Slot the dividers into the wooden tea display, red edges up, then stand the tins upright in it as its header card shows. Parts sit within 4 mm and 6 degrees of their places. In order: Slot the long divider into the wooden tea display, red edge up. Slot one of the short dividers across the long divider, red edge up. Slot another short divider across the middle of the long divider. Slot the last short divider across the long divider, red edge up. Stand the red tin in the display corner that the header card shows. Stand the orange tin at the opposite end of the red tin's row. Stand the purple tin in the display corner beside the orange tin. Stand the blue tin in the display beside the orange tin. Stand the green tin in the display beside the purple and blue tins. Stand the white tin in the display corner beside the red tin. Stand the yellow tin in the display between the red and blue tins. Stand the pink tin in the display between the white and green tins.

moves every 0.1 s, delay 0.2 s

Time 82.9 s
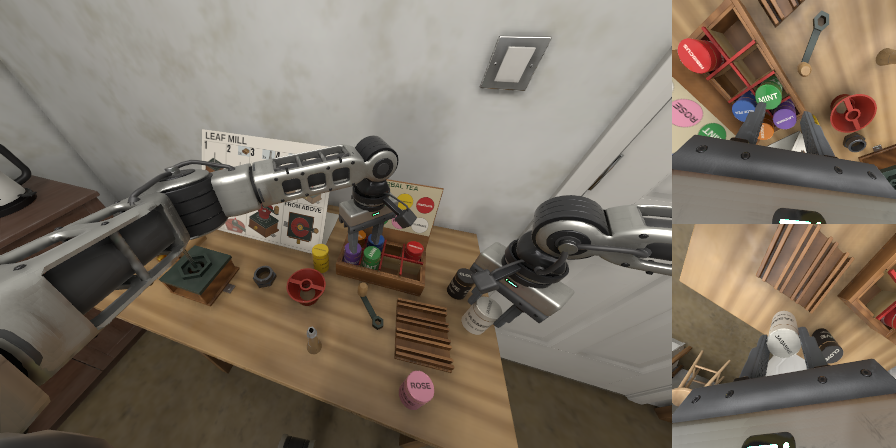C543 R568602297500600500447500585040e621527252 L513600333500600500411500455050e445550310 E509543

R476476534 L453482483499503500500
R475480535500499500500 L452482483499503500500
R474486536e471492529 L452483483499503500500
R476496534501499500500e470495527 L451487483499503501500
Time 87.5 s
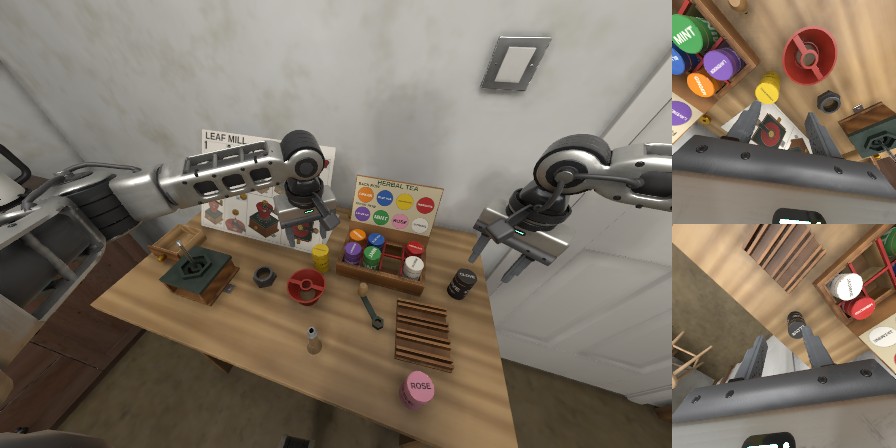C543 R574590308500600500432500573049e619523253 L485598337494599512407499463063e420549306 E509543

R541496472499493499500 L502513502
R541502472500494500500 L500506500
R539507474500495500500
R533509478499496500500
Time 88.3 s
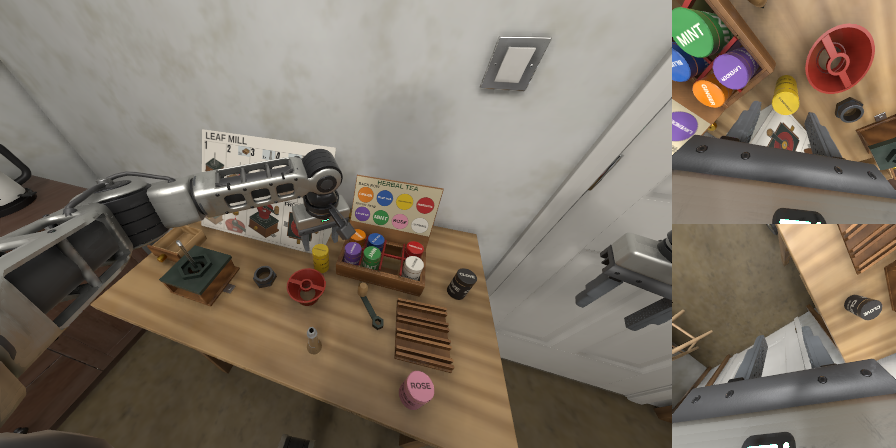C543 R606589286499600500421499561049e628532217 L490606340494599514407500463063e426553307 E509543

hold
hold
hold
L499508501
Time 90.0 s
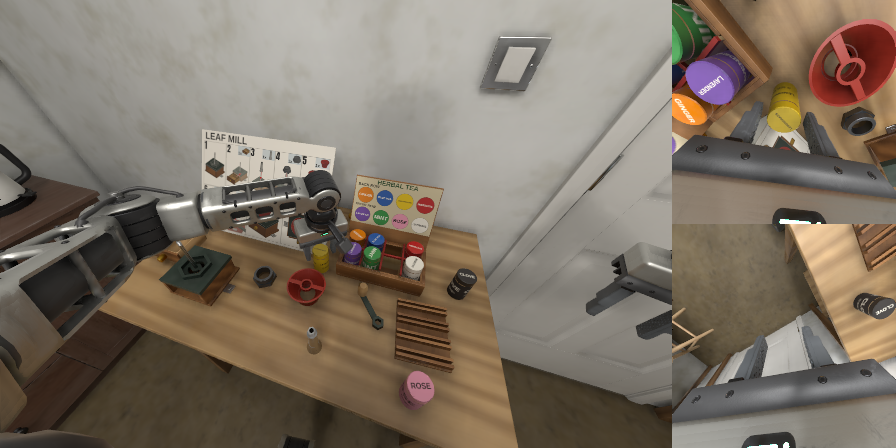C543 R609591284500600500421500561049e628533215 L489616341494599514407500463042e426558305 E509543

L500496500
L500488500e497491502
L501476500500499500490
L503466500
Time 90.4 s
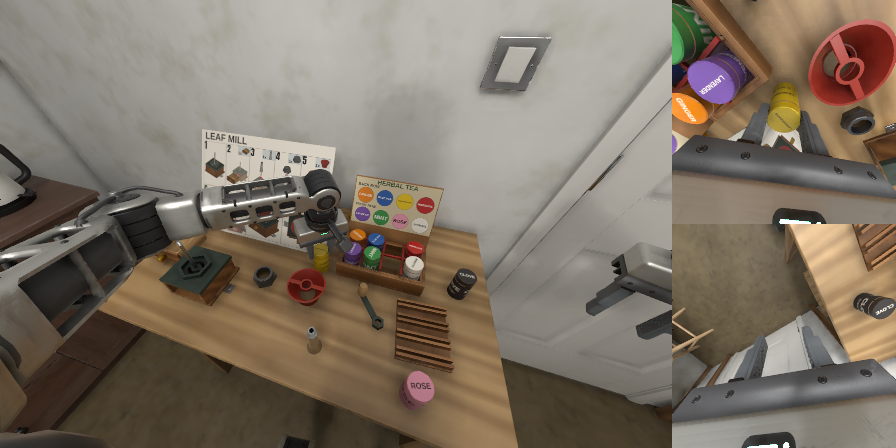C543 R609591284500600500421500561049e628533215 L489615341494599514407500463041e426558305 E509543

L510459501500498500500
L519455502500495500500
L530458503500494500500
L541466503500494500500
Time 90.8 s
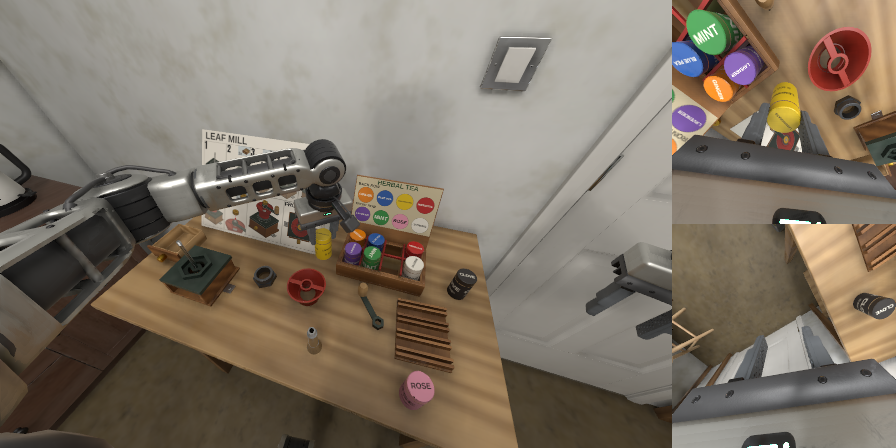C543 R609591284500600500421500561049e628533215 L492600341494599514408500460041e427551307 E509543

L548476504500494500500e549482506
L552483504500494500500
L553491504500494500500
L554500505501494500500
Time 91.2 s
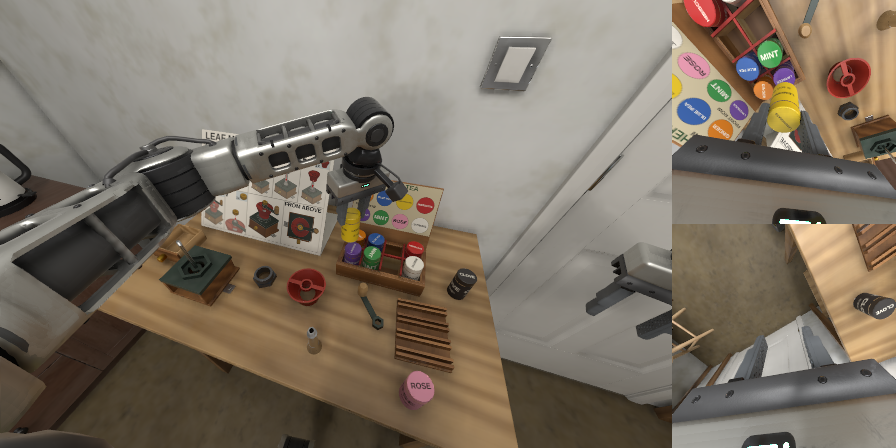C543 R609591284500600500421500561049e628533215 L510586342492599512413499451041e444543311 E509543

L549508505501495500500
L541515504501497499500
L527518503501498499500
L513519502
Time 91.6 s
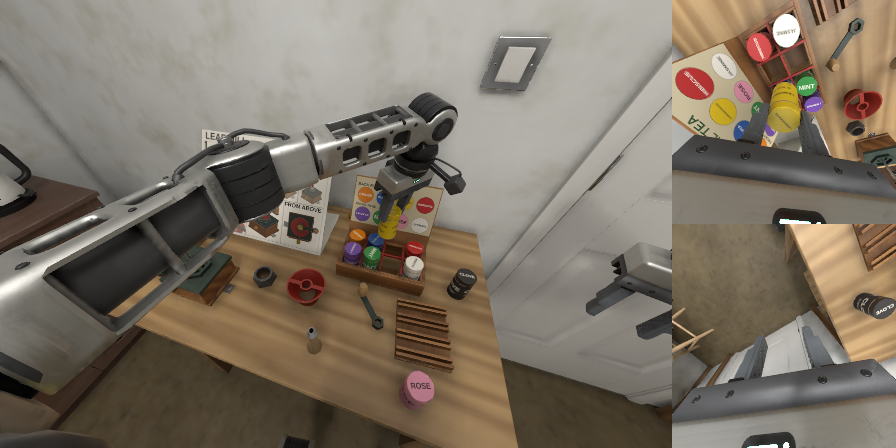C543 R609591284500600500421500561049e628533215 L532587344491599511417499444041e470540306 E509543

L504514501
hold
L500501500
hold
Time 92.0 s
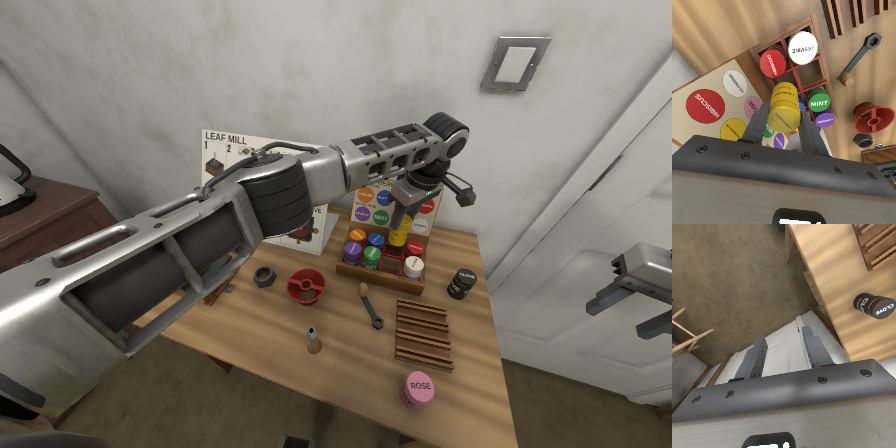C543 R609591284500600500421500561049e628533215 L538593344491599512418500443041e480541302 E509543

hold
L499509500
L498519500
L499530500
L500536500
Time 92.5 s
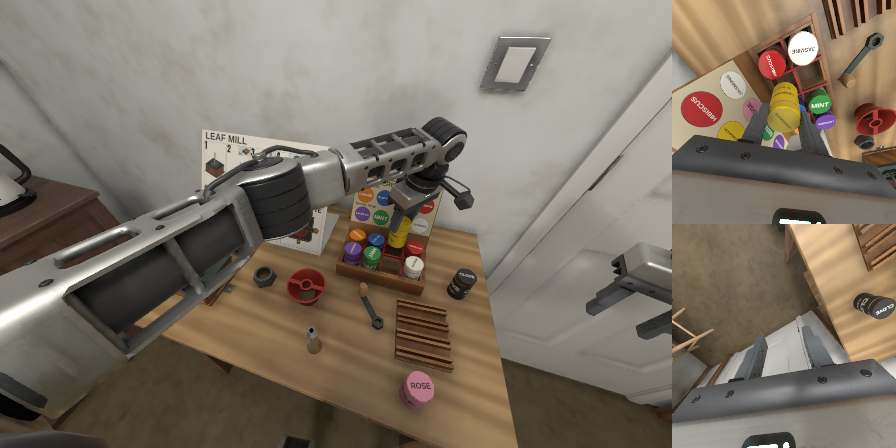C543 R609591284500600500421500561049e628533215 L538596344491599512418500443041e480542302 E509543

L500534500
L500526500
L500518500
L500511500
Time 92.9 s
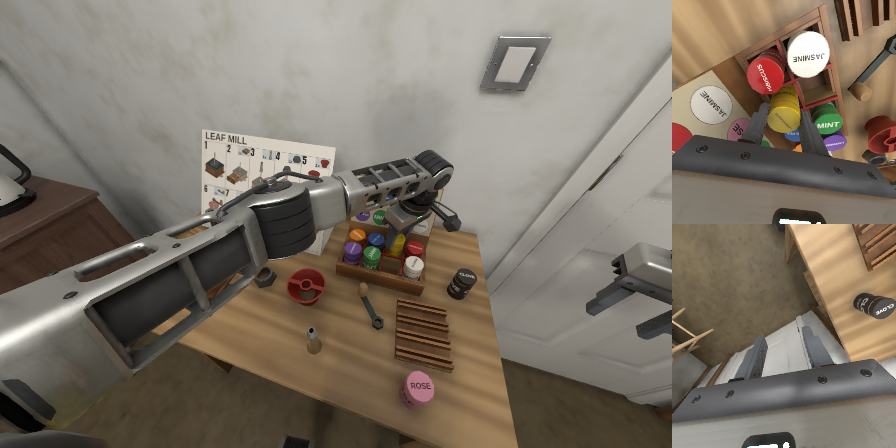C543 R609591284500600500421500561049e628533215 L537610344491599512418500443041e481549300 E509543

L500505500
hold
hold
L500501500500500500510
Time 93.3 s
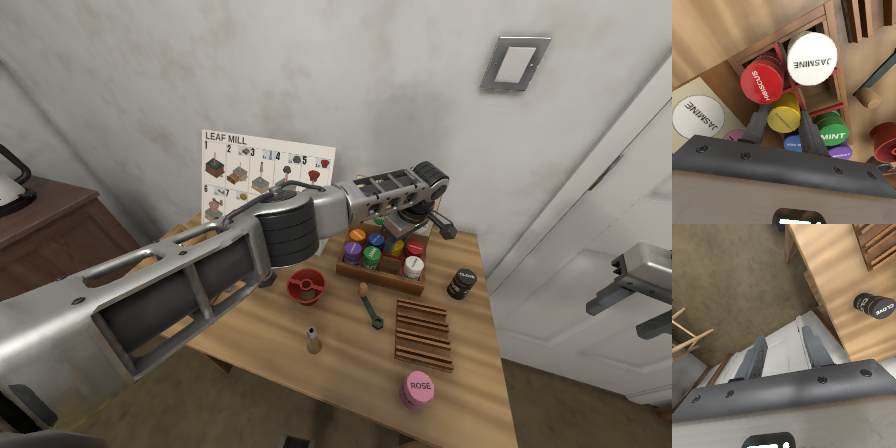C543 R609591284500600500421500561049e628533215 L537614344491599512417500444041e482552299 E509543

L500501500500500500509
hold
L500499500
L500495500
L500488500e498490505
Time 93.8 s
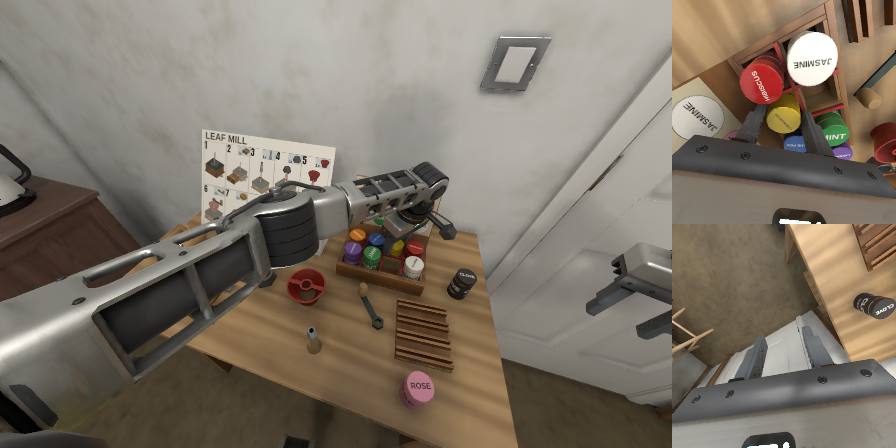C543 R609591284500600500421500561049e628533215 L537615344491599512417500444050e482552298 E509543

L500480497e492489507
L499472492e488490510
L499471480499501500500
L499476465498503499500
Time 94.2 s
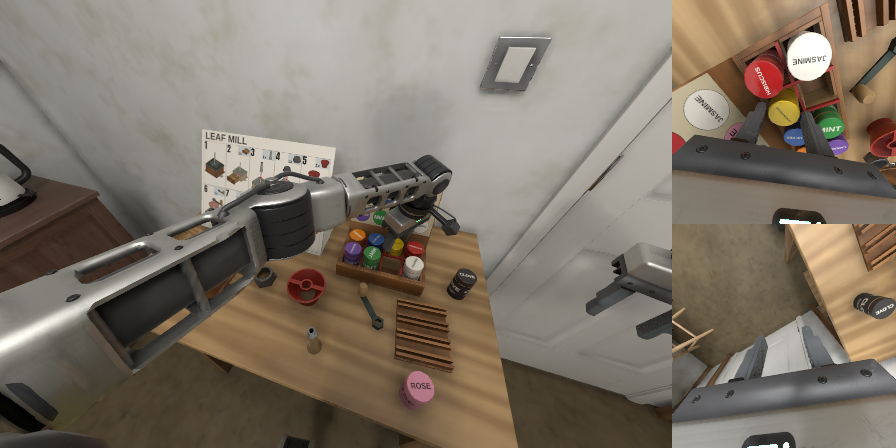C543 R609591284500600500421500561049e628533215 L537610344491599512417500444050e480549300 E509543

L498483454497504499500
L497489450497504499500
L497493449497504498500e485507504
L497495448497504498500e490507502
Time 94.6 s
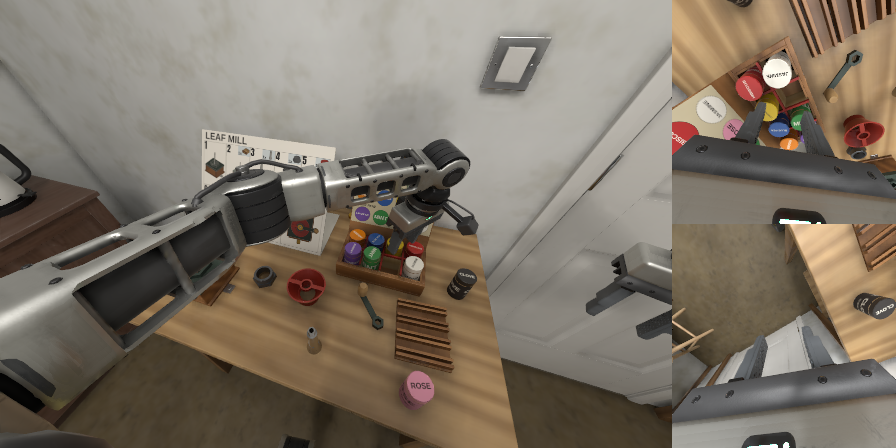C543 R609591284500600500421500561049e628533215 L537599330493599511415500447050e471548305 E509543

L498497448496505499500e494507500
L498499448496505499500e497500501
L498501448496505499500e499498501
L497502448496504499500e501503499
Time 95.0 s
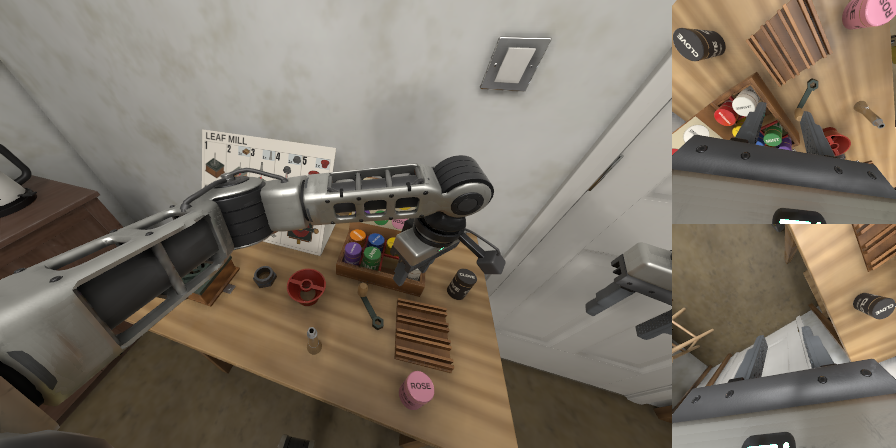C543 R609591284500600500421500561049e628533215 L535596308496600507412500453050e466551306 E509543

L498504448496504499500e505498499
L498507448497505499500e509500497
L498511454497504499500e509508495
L498516463e509513493
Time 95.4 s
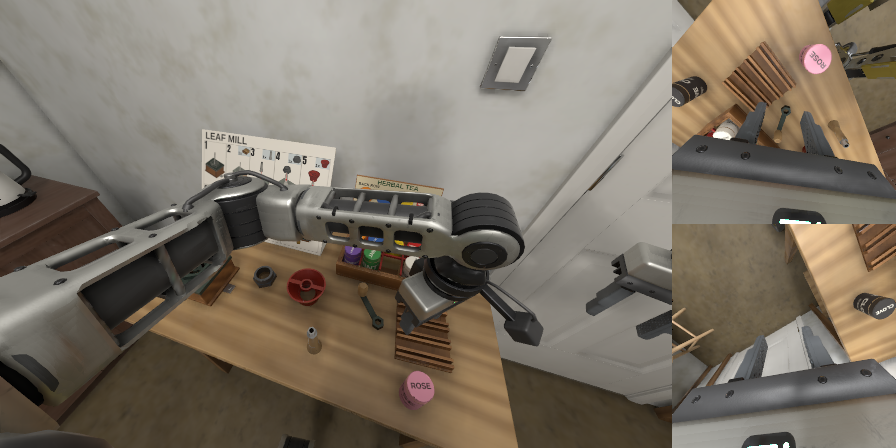C543 R609591284500600500421500561049e628533215 L534597285499600503409500459050e467551306 E509543

L499517476499501500500
L500516488
L500512497
L500506500
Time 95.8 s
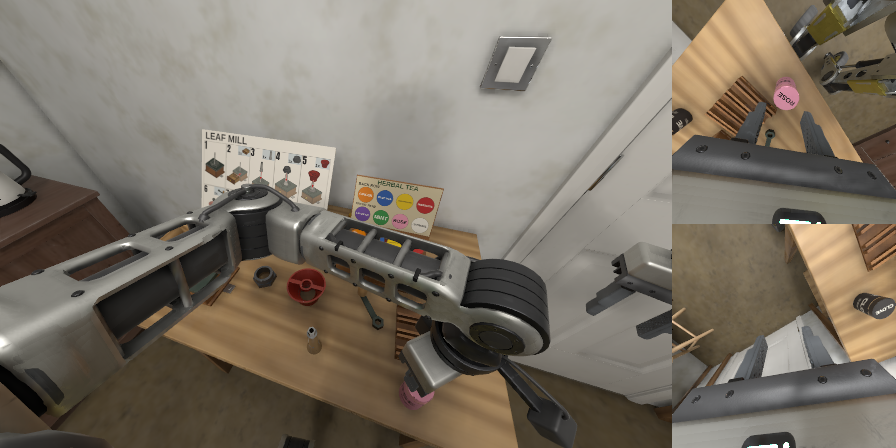C543 R609591284500600500421500561049e628533215 L533603269500600500407500462050e470555303 E509543

hold
hold
L500508501500500500513
L500516501
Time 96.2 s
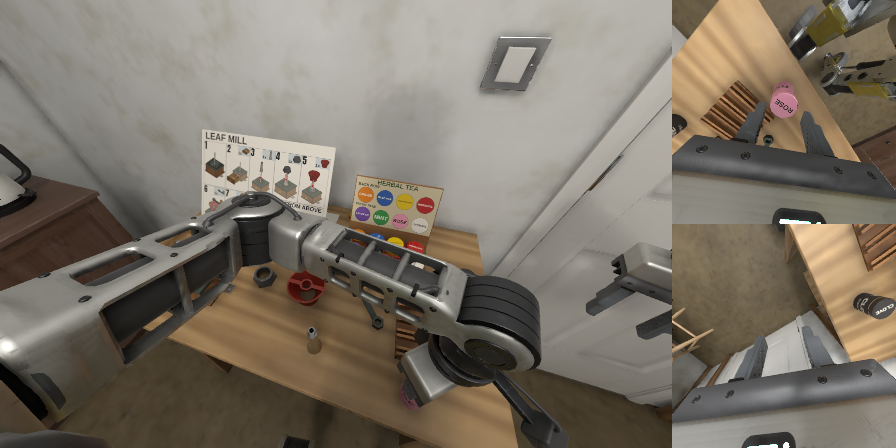C543 R609591284500600500421500561049e628533215 L533606268499600500407499463050e470556303 E509543

L500520500
L500520499
L500515500
L500509501
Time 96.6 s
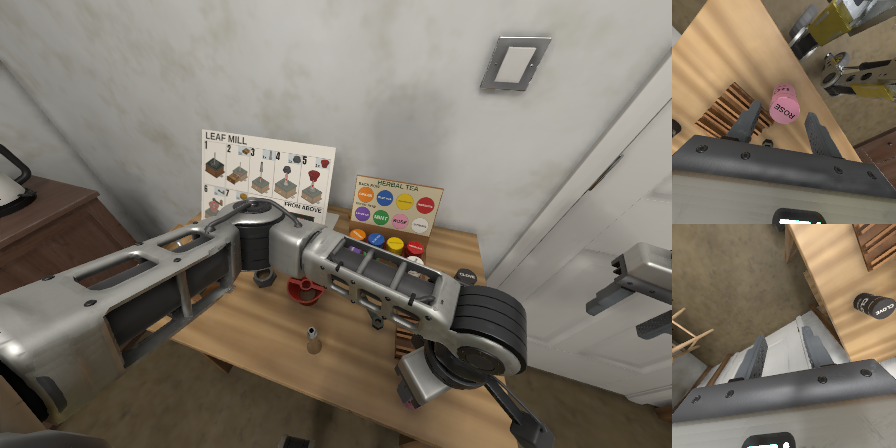C543 R609591284500600500421500561049e628533215 L533612268499600500407499463063e470559302 E509543

hold
hold
hold
L500500500500500499471
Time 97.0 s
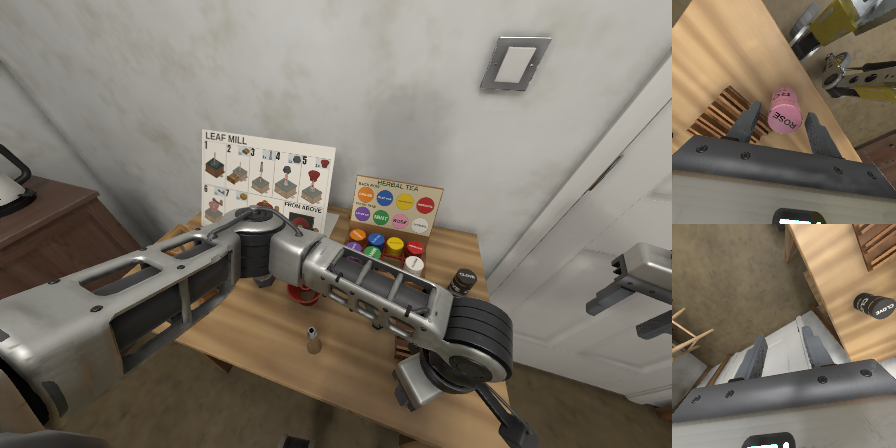C543 R609591284500600500421500561049e628533215 L533617268499600500407499463063e469561301 E509543

hold
L499500500500500500500
hold
L500496500
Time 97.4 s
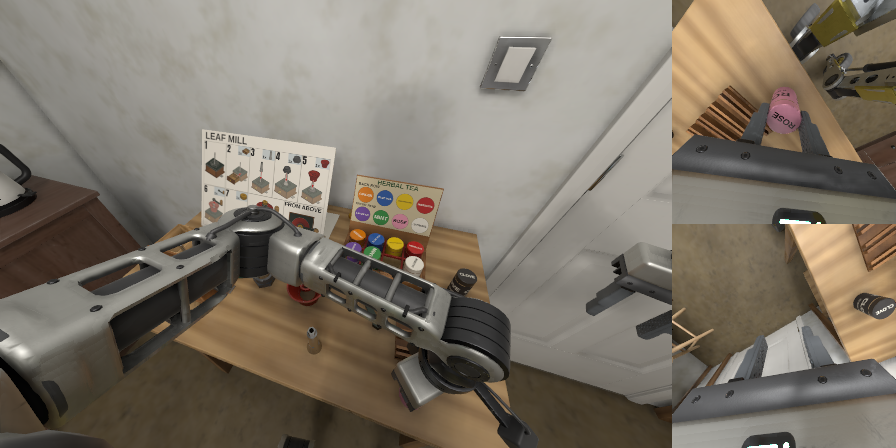C543 R609591284500600500421500561049e628533215 L533617268500600500407500462041e469561301 E509543

L500489500
L501480505500500500490
L501474514
L500473527500499500500
